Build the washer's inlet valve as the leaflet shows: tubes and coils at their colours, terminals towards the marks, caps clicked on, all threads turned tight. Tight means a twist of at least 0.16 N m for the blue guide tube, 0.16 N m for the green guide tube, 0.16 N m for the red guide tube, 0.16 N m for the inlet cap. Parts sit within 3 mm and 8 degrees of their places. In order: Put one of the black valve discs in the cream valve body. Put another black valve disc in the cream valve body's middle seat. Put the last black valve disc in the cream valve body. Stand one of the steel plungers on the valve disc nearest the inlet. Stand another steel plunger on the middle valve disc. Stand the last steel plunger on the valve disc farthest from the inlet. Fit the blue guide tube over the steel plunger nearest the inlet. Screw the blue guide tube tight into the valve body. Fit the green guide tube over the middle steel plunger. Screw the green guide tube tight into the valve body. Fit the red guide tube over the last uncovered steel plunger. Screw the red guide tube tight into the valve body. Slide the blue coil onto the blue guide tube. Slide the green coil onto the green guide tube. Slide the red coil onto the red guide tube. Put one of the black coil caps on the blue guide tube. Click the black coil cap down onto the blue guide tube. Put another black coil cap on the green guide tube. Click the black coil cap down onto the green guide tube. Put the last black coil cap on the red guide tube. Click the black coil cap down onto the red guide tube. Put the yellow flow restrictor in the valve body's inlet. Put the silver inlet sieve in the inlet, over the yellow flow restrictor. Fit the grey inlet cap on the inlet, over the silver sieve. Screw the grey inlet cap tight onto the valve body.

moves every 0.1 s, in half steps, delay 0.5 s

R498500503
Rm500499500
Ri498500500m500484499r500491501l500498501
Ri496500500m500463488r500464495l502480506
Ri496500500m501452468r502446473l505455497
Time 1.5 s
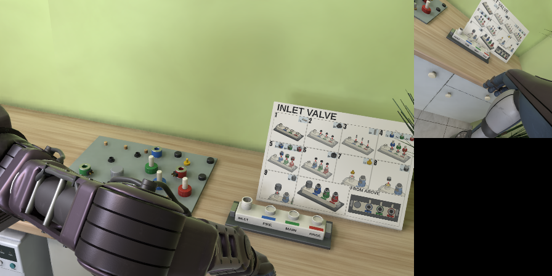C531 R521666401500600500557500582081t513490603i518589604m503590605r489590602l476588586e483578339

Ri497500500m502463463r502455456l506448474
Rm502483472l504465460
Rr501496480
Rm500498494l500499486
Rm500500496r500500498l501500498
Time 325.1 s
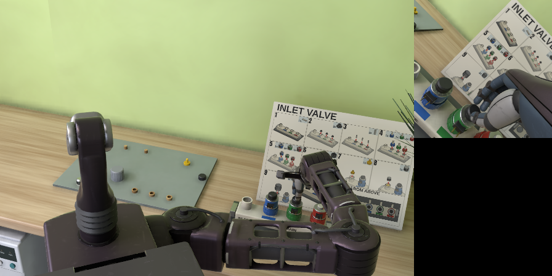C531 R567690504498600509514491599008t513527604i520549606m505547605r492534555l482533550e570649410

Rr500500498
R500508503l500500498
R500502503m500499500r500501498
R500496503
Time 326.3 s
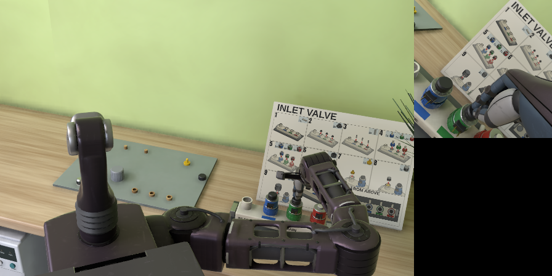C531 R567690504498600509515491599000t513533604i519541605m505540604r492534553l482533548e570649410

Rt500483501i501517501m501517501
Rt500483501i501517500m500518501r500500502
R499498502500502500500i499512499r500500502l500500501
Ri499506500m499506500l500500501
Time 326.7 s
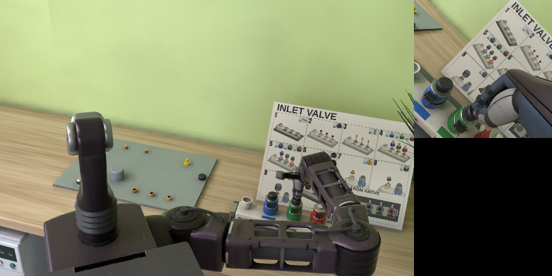C531 R567690504498600509515491598000t513534603i520541605m505540604r492534552l482534547e570649410

R497500500
Rl500500501
R497508500e500506503
R497514500e500508503
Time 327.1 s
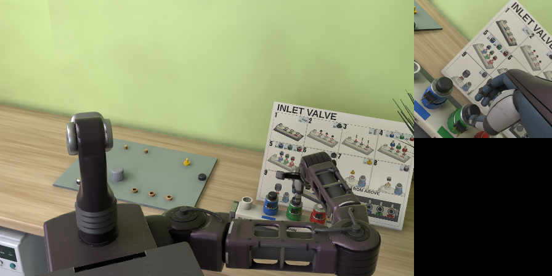C531 R567690504498600509515491598026t513520604i521558606m506558605r492534554l482534548e570649410

R497516500l501499501e500506503
R497514500e500504503
R497510500e500504503
hold
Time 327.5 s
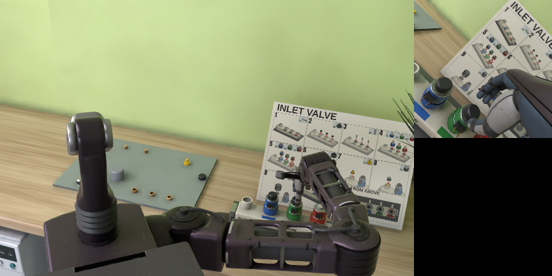C531 R567690504498600509516491598033t513517604i520562606m505562605r492534555l482534549e570648410

hold
hold
R497498500500502500500t500504501i500494500m500495500
hold
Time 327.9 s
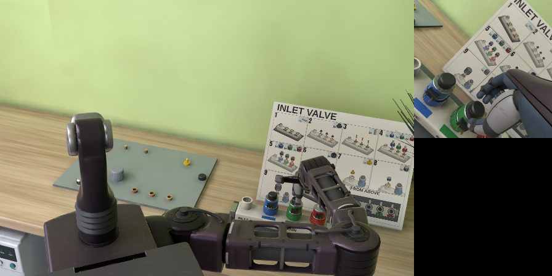C531 R567694504498600509516491598033t513517604i520562606m505562605r492534555l482533550e570650410

Rt500505500i500493500m500495500
R497500500t500506500i500493500m500494500
Rt500506500i500493500m500495500
R497500500498502499500t500503500i500499500m500494500
R497498500t500504499i499496499m500498499
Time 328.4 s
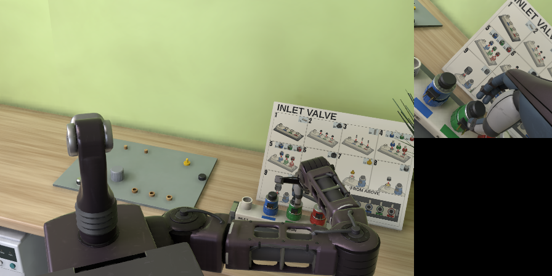C531 R567694504498600509516491598029t513518605i520559606m505560606r492534555l482533550e570650410

R497496500t500509497i499494498m500496498r500500498l500500498
Rt501513496i499491497m500495497
R497496500m500494497r500500497
Rt501514496i499490497m500493497l501500498
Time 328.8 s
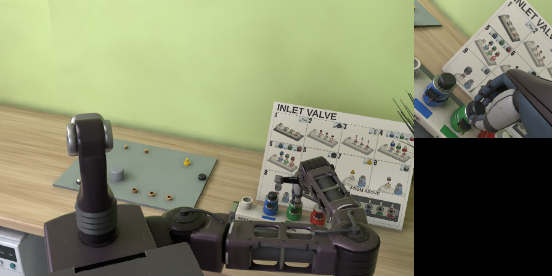C531 R567694504498600510517491598020t513522605i520554607m505555606r492534555l482533550e570650410

Rr500500498
Rr500500498l501500498
hold
R496496499t501510497i498493498m499495498l500500499
Rt500503499i499498499m500498499
Rt500499500i500501500m500501500r500500501l500500501
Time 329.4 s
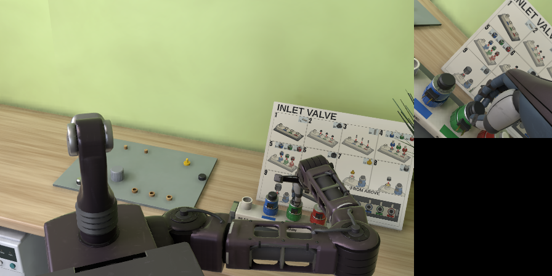C531 R567693505498600509517492598018t513523605i521553606m506554605r492534552l482533547e570650411

Rt500497500i500503500m501503500
R497496498500502500500t500495500i500505500m500505500
R498494499t500490499i500512499m500510499r500500502l500500501
R497492500t500494500i499509500m500508500l500500501
R495482504t500497500m500505500l500500502
R489472509i499501500r500500502
R468472524500504500500
